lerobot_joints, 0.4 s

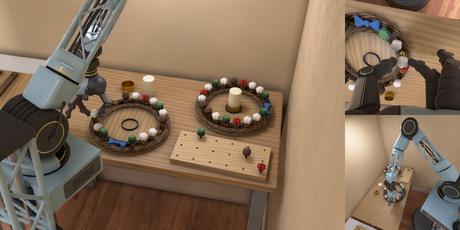R joints 6 48 40 127 -68 31 -29, 500 237 106, -1 0 -100, -47 88 0, 26, tips 0 -26 175, 30 96 176, 0 23 177, -30 94 177. Torso joints 623. Base. Camera -499 -821 1271, 63 44 -64, 57 -82 1
{"j1.pos": 5.9, "j2.pos": 48.4, "j3.pos": 40.1, "j4.pos": 126.9, "j5.pos": -68.2, "j6.pos": 31.3, "j7.pos": -29.5, "grip.pos": 17, "thumb_x.pos": 0.0, "thumb_y.pos": -26.3, "thumb_z.pos": 175.1, "index_x.pos": 30.3, "index_y.pos": 95.8, "index_z.pos": 175.7, "middle_x.pos": 0.0, "middle_y.pos": 23.3, "middle_z.pos": 177.4, "ring_x.pos": -30.3, "ring_y.pos": 94.2, "ring_z.pos": 176.6, "t1.pos": 622.8, "forward.pos": 0.0, "left.pos": 0.0, "turn_left.pos": 0.0}

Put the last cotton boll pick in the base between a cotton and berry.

{"j1.pos": 5.7, "j2.pos": 48.5, "j3.pos": 39.8, "j4.pos": 126.9, "j5.pos": -68.6, "j6.pos": 31.0, "j7.pos": -29.1, "grip.pos": 8, "thumb_x.pos": 0.0, "thumb_y.pos": -3.9, "thumb_z.pos": 166.4, "index_x.pos": 30.3, "index_y.pos": 95.4, "index_z.pos": 175.8, "middle_x.pos": 0.0, "middle_y.pos": -10.4, "middle_z.pos": 161.8, "ring_x.pos": -30.3, "ring_y.pos": 94.1, "ring_z.pos": 176.7, "t1.pos": 622.8, "forward.pos": 0.0, "left.pos": 0.0, "turn_left.pos": 0.0}
